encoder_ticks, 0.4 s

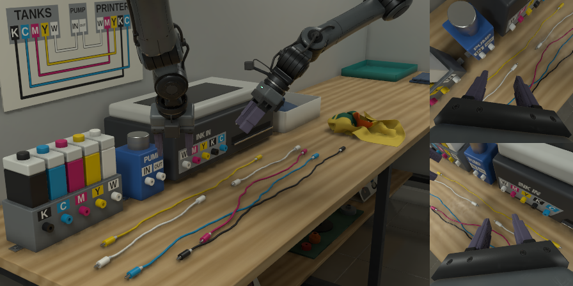R joints 40 48 -84 107 -17 -33 -115, 446 -97 163, 46 42 -78, 68 -73 0, 46. L joints 79 44 -125 99 -21 -12 -98, 473 164 160, 26 -38 -89, -82 -58 0, 57. Torso joints 707. Base. Camera -313 1140 570, 54 -79 -30, -82 -57 0
2501,2591,1096,3261,1849,1677,744,46,2945,2544,628,3178,1810,1914,930,57,707,0,0,2048

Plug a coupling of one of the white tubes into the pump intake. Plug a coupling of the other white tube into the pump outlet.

2537,2573,1066,3159,1798,1874,609,46,2877,2527,644,3107,1878,2016,760,51,707,0,0,2048
